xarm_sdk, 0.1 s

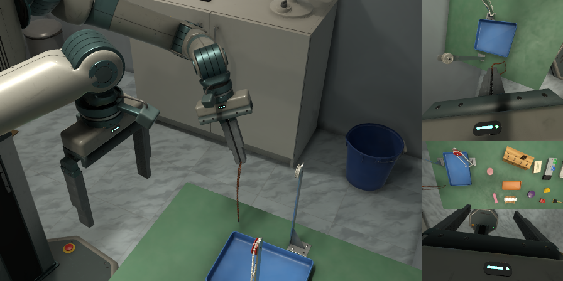R 633 -80 475, 0 0 -100, 0 -100 0, 128. L 626 325 256, 39 -4 -92, -79 -53 -31, 3. Camera 1110 -456 1083, -45 62 -64, 81 59 0
right.set_servo_cartesian([633.2, -80.1, 474.7, 179.9, 0.1, 0.0])
right.set_gripper_position(850)
left.set_servo_cartesian([626.4, 325.4, 255.8, -161.2, -13.9, -61.0])
left.set_gripper_position(21)

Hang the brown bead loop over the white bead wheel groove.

right.set_servo_cartesian([633.4, -80.3, 474.6, 179.9, 0.1, 0.0])
left.set_servo_cartesian([674.3, 329.7, 292.0, -155.7, -15.2, -71.9])
left.set_gripper_position(2)
